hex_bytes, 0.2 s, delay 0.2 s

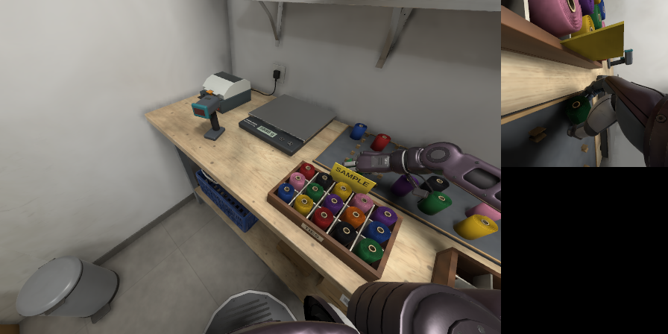R 350 417 370, 10 84 53, -98 0 20, 60, tips 13 3 105, 20 75 106, 6 76 106, -8 34 55, -18 33 50. Base. Camera 456, 0 73 68, 100 0 0

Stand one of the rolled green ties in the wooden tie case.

80080080080080080049180082A8007FA7E58008007DF800800800800800800800800800800
